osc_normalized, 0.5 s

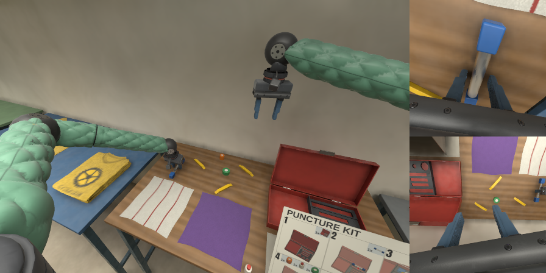R 703 11 495, 0 0 -100, -25 97 0, 54. L 768 458 22, 26 0 -97, -1 100 0, 38. Base. Camera 141 33 757, 77 29 -56, 35 -94 0

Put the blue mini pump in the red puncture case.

[0.000, 0.000, 0.000, 0.000, 0.000, 0.000, 0.03, -0.003, -0.003, -0.004, 0.000, 0.000, 0.000, 0.99, 0.000, 0.000, 0.000]
